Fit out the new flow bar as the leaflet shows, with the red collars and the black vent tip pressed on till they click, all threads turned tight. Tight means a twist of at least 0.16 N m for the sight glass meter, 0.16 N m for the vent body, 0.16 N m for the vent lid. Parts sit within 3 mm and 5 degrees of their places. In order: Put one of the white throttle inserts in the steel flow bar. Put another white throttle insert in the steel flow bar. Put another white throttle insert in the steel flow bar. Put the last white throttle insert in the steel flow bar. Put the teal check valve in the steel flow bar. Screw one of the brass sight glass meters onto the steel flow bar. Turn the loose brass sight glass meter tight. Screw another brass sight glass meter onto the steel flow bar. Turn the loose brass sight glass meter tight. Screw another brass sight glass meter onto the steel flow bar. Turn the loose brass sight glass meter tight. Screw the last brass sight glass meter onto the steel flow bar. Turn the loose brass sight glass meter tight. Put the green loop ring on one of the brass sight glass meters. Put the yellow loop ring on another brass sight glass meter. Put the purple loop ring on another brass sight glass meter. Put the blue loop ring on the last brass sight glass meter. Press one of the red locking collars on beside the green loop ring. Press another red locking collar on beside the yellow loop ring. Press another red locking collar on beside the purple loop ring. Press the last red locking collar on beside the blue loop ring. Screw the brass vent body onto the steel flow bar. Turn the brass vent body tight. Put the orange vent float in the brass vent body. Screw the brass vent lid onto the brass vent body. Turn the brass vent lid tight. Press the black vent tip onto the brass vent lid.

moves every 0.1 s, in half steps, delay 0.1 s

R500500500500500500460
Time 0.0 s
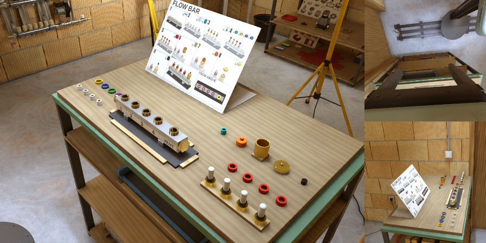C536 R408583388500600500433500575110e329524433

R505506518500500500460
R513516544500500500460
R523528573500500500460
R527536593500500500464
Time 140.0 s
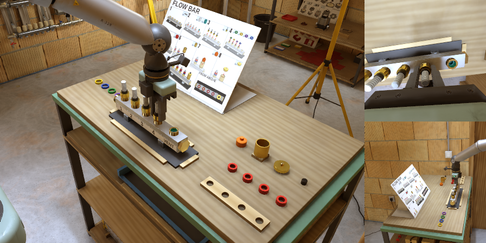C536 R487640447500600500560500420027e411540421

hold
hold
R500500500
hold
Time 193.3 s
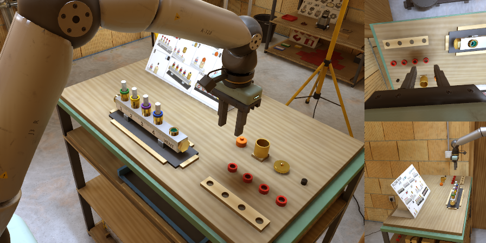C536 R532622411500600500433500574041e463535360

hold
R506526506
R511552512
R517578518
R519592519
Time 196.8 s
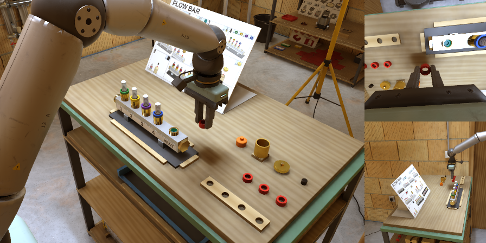C536 R516633434500600500433500574025e462540371

R413462569
R411466568
R409470568
R409476570
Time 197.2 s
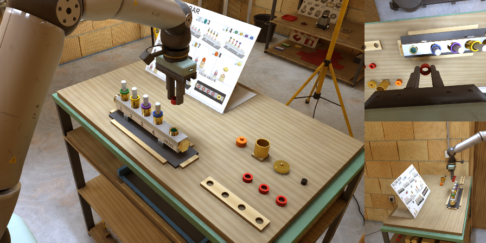C536 R496625449500600500432500574025e453538375

R410480570
R410482570
R409488570
R409498570
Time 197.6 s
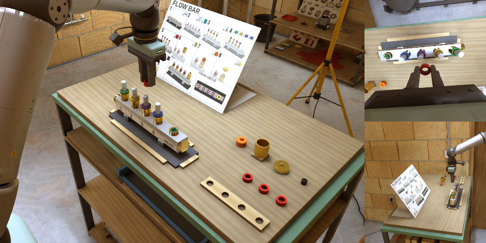C536 R476620465500600500433500574025e445540382

R414508567
R436522549
R461530530
R486520512
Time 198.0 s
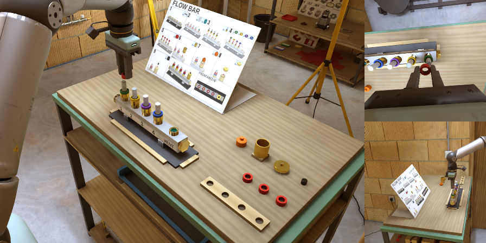C536 R460623477500600500432500574025e439546390

R496506505
hold
hold
R499502497
R497506495
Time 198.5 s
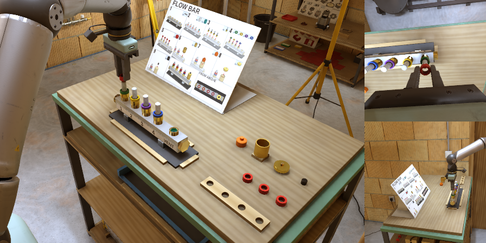C536 R459625478500600500433500574025e439548392

R499512497
R500516500
R500522500
R500526500
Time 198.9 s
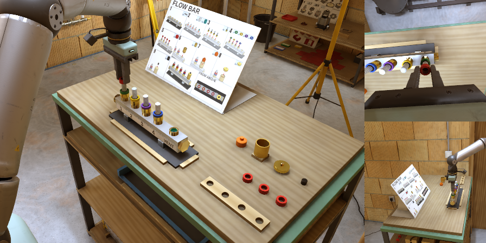C536 R459628478500600500432500574025e439548392

R500528500
R500530500
R500530500
R500528500
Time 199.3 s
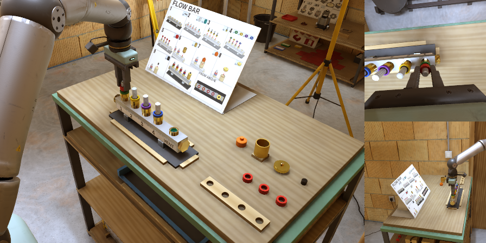C536 R459634478500600500432500574025e439549393

R500528500
R500532500
R500534500
hold
hold
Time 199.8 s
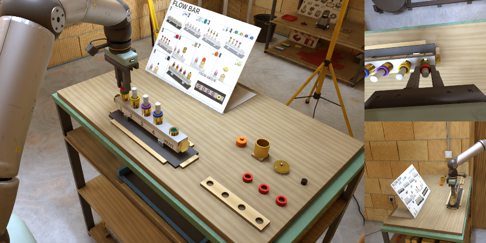C536 R459635478500600501433499574025e439549394

R500526500
R500518500
R500510500
R500504500
R500500500
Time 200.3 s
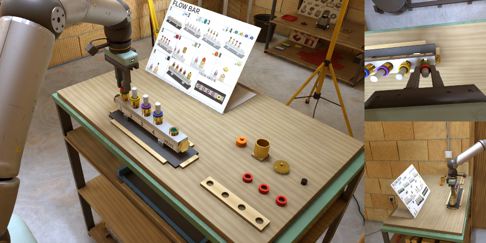C536 R459635478500600501433500574025e439549393

R500498500
R500496500
hold
hold
R500500500
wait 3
R500500500500500500511
hold
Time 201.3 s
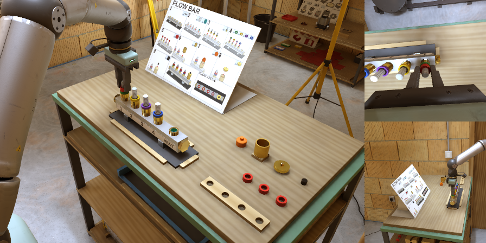C536 R459635478500600500433500574025e439549393

hold
hold
R500488500
R501456498
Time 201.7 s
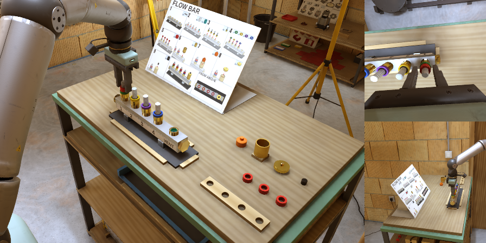C536 R459634478500600500433500574036e439549393

R511430491
R533422475
R558434456498500499504
R579460437
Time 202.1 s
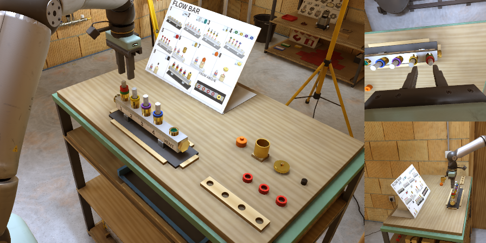C536 R464620474500600500432500574036e440545389

R590488428
R595506425
R595516425
R593526425
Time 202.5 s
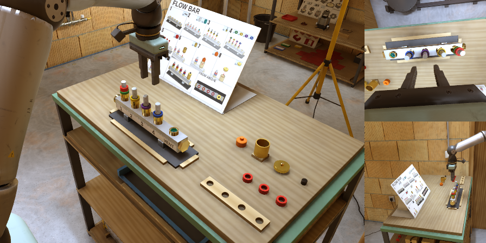C536 R483618458500600500432500574040e446539379

R593532427
R592536429
R592540429
R592544429
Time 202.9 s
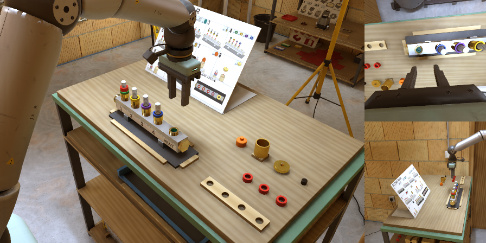C536 R504625442500600500432500574040e453537373

R590546430
R588548429
R587550431
R586554433
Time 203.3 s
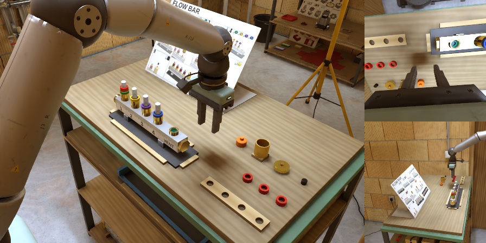C536 R523635426500600500432500574040e462539369

R584558434
R581562436
R573560443
R551554459
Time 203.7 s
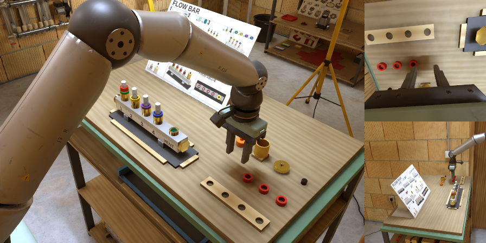C536 R542648412500600500432500574040e474546367

R531540476
R513518492
R503504499
hold
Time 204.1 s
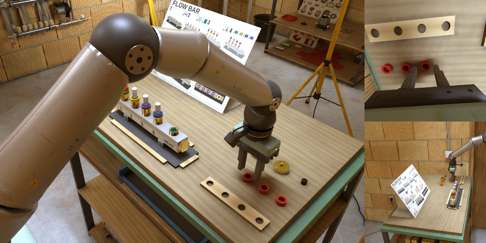C536 R547655407500600500432500574040e481551366

hold
R500514500
R500524500
R500524500
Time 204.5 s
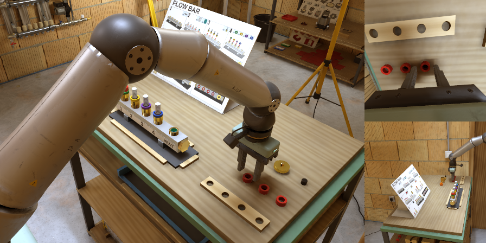C536 R547657407500600500432500574040e481551367

R500518500
hold
R500504500
R500500500502500501460
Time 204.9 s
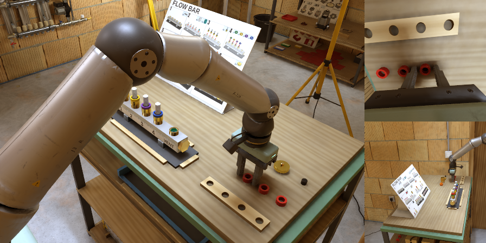C536 R547660407500600500432500574040e482553367

hold
hold
hold
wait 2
R492466506
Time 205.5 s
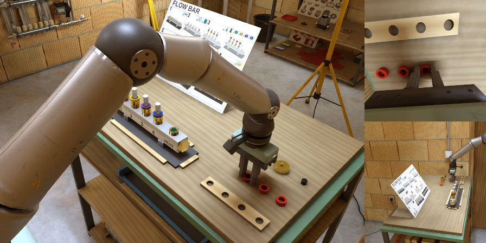C536 R547660407500600501432500574025e482553367

R481434515
R456416532
R436418549
R419426562
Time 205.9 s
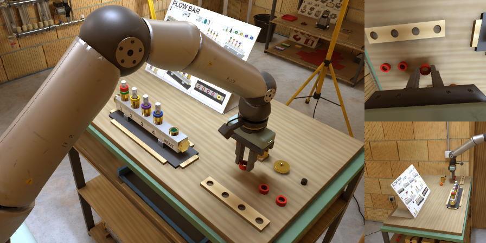C536 R543649411500600501433500574025e476547366

R412438566
R408448571
R404454572
R404462572
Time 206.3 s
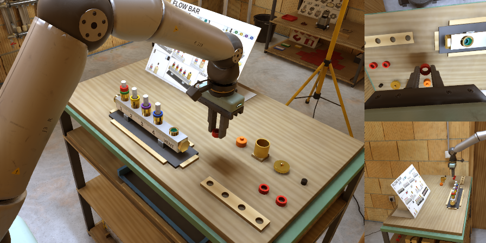C536 R524634426500600501433500574025e464539368

R403466574
R402470576
R400474575
R400478575
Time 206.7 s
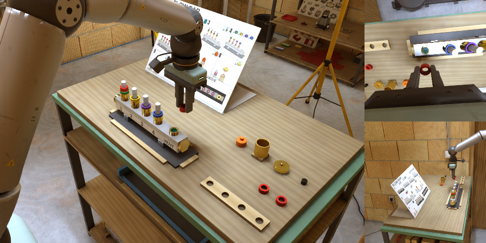C536 R502626442500600500432500574025e454537372

R400484577
R400490577
R405498573
R425510558500500500500
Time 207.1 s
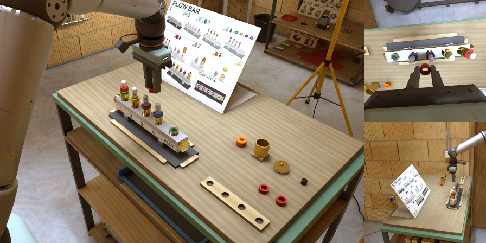C536 R480622459500600500433500574025e446538379

R450518539
R475514519
hold
hold
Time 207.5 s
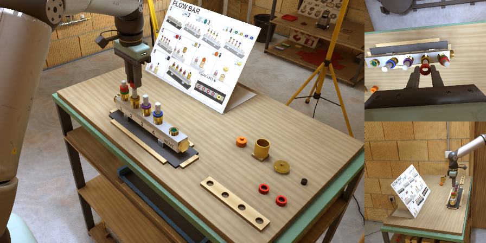C536 R468625468500600500433500574025e442542385

hold
R501506498
R501510496
R501512496
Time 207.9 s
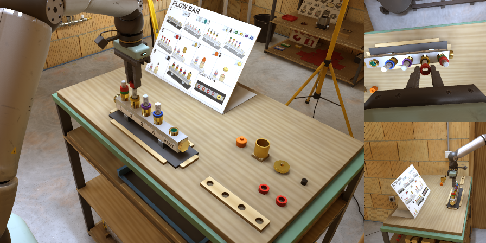C536 R468625468500600500433500574025e442542385

R501516498
R500522500
R500530500
R500530500
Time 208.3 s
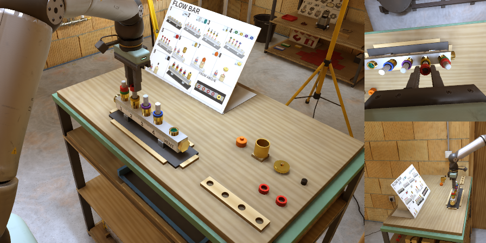C536 R468629468500600500432500574025e442542385

R500526500
R500528500
R500530500
R500530500
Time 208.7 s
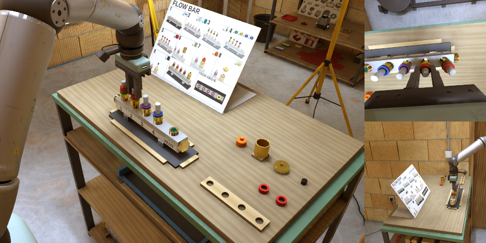C536 R468635468500600500433500574025e443544387

R500536500
hold
hold
hold
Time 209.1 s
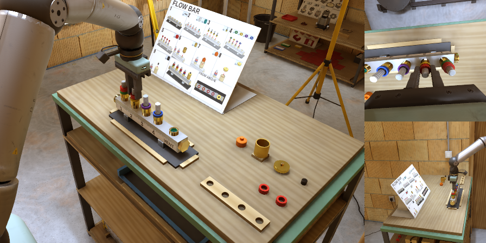C536 R468635468500600501433499574025e443544387

R501526498
R501518498
R501510498
R501504498
R501500498
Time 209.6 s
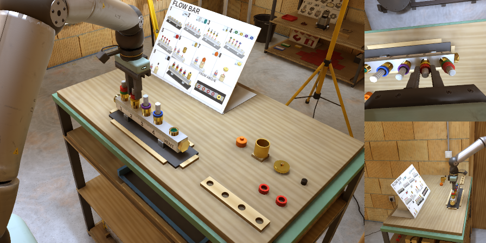C536 R468635468500600501433499574025e443544387

R501498498
hold
hold
R501498498497500501511
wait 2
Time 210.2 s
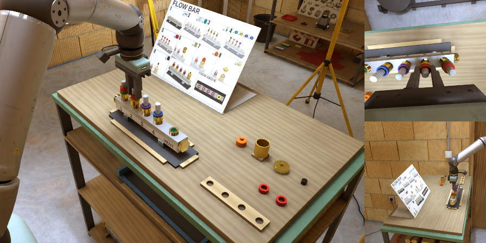C536 R468635468500600500432500574035e443544387

hold
R499482502
R502450501
R514428488
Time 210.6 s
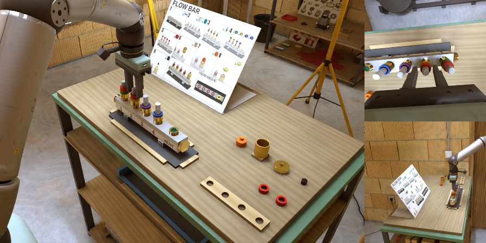C536 R468632468500600500433500574036e443544386

R534422471
R559438454500500500504
R581464438
R593490427
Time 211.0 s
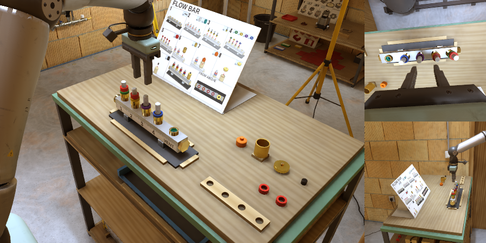C536 R478617460500600500432500574040e444538379

R596508423
R595520425
R595528427
R592532429
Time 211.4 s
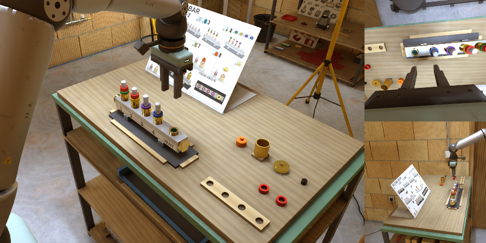C536 R499619443500600500432500574040e450535371

R590536428
R590540428
R590544428
R590548430
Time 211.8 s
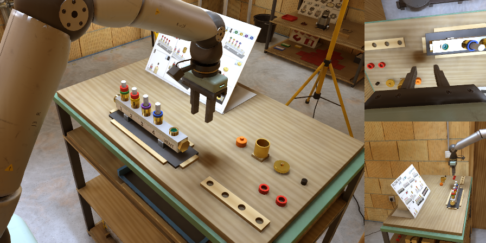C536 R516626429500600500432500574040e459536367

R589550432
R587552431
R584554432
R584558434
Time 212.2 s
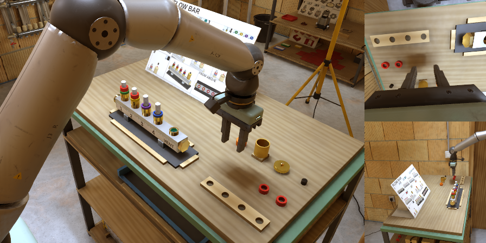C536 R538639412499600500432500574040e470541365

R581564438
R567560448
R545552464
R525534481
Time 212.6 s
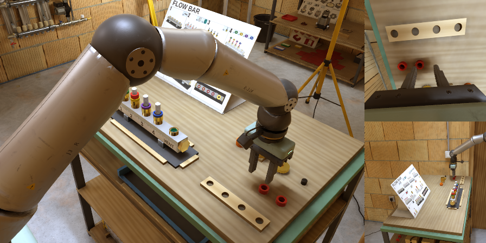C536 R554652399499600500432500574040e482550362

R511516491
hold
hold
hold
R499512502
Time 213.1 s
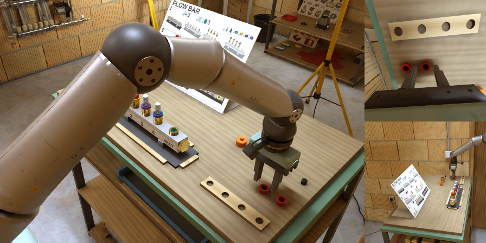C536 R556655398500600500432500574040e485553362

R499524504
R499524504
R499516502
R500510500
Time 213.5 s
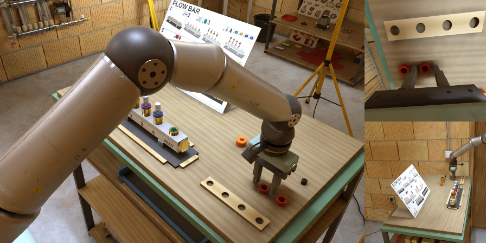C536 R556659398500600500433500574040e486554363

hold
hold
R498500499500500500460
hold
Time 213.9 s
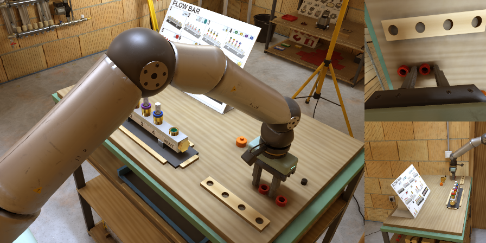C536 R556660398500600500432500574040e487555363

R500500500
hold
hold
hold
R486472510
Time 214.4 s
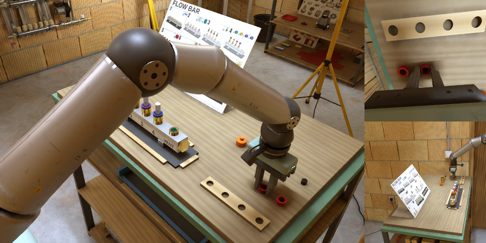C536 R556660398500600500432500574025e487555363

R469444524
R442430543
R425434556
R414438565500500500500
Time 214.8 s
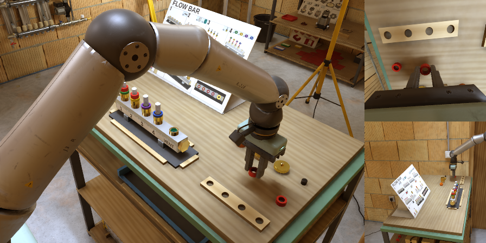C536 R547649405500600500432500574025e480549363

R412442566
R411448568
R409452570
R408456571
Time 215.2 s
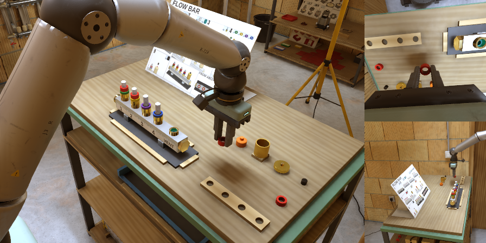C536 R527636420500600500432500574025e467540366

R406458571
R406462571
R406464571
R405468573
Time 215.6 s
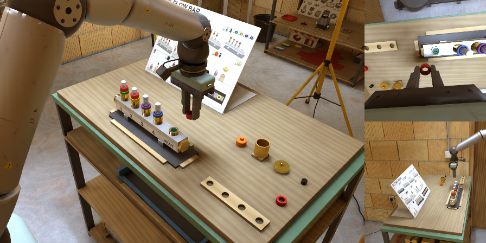C536 R507627435500600500433500574025e456536369

R405472575
R403480574
R409492570
R431510552
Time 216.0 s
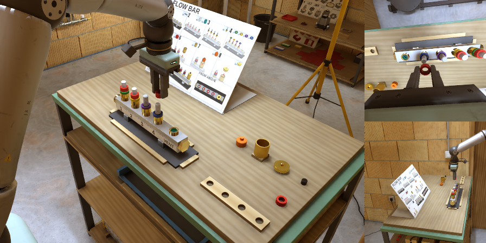C536 R486622452500600500433500574025e448536374

R458522533
R481518515
R494506505
hold
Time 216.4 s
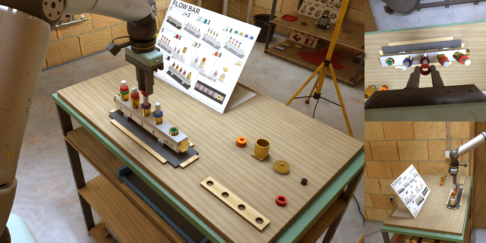C536 R478625458500600500433500574025e445538378

hold
R501504498
R501508498
R501512498
R501516498
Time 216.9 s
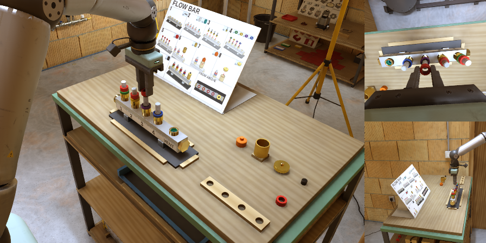C536 R477626458500600500432500574025e445538378

R500522500
R500528500
R500528500
R500526500
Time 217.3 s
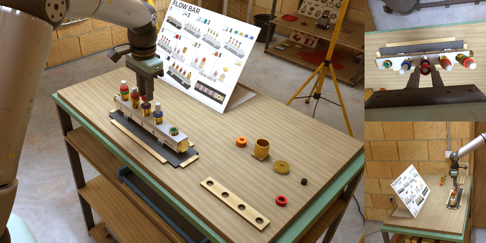C536 R477631458500600500432500574025e446539380

R500528500
R500530500
R500528500
R502532501
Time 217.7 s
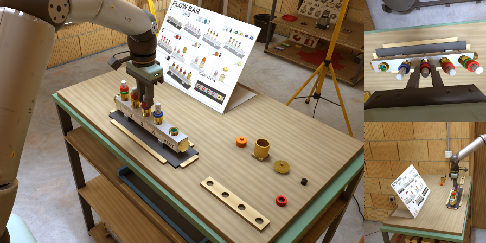C536 R477635458500600501432500574025e446540381

R502534501
hold
hold
hold
R502524501
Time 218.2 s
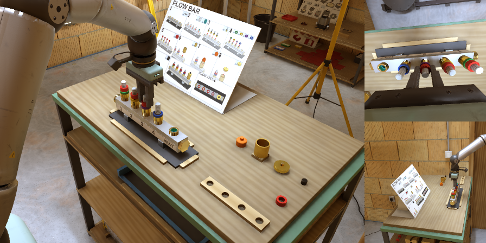C536 R477635458500600501432500574025e446540381

R502516501
R500510500
R500504500
R502500501
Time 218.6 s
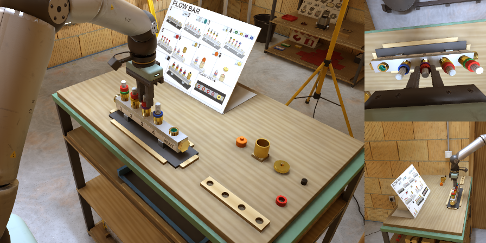C536 R477635458500600501432500574025e446540381

R502498501
hold
R502496501
hold
hold
R500500500
hold
hold
hold
R500500500500500500511
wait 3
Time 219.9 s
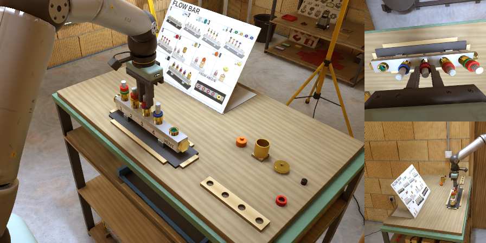C536 R477635458500600501432500574025e446540380

hold
hold
R500488500
R503456499
